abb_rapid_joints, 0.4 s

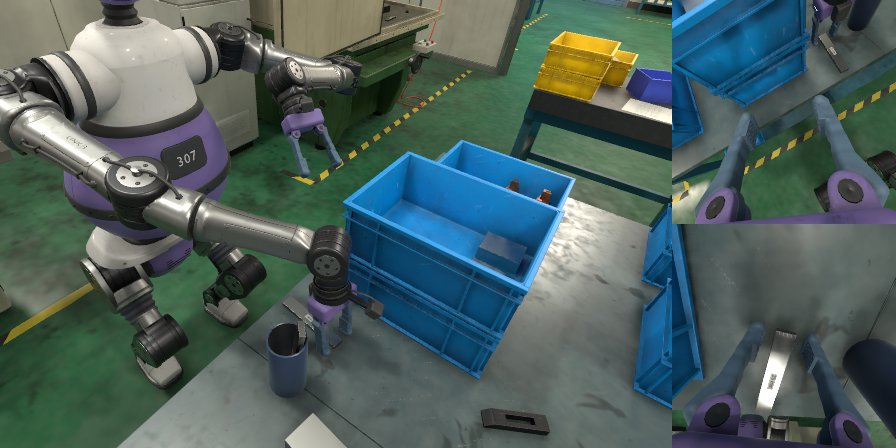R joints 77 -3 -86 25 -104 75 36, 684 -92 17, 13 -2 -99, -12 -99 0, 47. L joints 69 47 -67 136 -135 85 63, 463 139 206, 67 -22 -71, -31 -95 0, 70. Torso joints 152. Camera 917 -476 669, -42 65 -64, 81 59 6
T_ROB_R: MoveAbsJ [77.5,-3.4,-85.8,24.6,-104.1,74.7,35.9], vmax, fine, tool0;
T_ROB_R: g_MoveTo 47.1;
T_ROB_L: MoveAbsJ [69.1,47.5,-66.8,135.6,-135.2,85.0,62.8], vmax, fine, tool0;
T_ROB_L: g_MoveTo 70.0;
Set_torso [151.6];

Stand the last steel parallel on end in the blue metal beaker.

T_ROB_R: MoveAbsJ [77.3,-3.5,-85.8,24.4,-104.2,74.6,36.2], vmax, fine, tool0;
T_ROB_R: g_MoveTo 2.7;
T_ROB_L: MoveAbsJ [69.2,47.5,-66.8,135.5,-135.2,85.0,62.8], vmax, fine, tool0;
